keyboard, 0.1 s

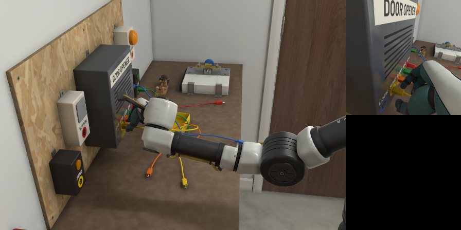R -143 557 946, -54 80 28, 12 -25 96, 10, tips 13 31 123, 15 69 125, 7 44 68, -10 42 60, -22 40 54. Base. Camera 700, -1 49 87, 100 2 0

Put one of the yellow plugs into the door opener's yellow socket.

> d8 r5 s5 k1 q6 index 0 -1 0 middle 0 0 2 ring 0 -2 3 little -1 1 3
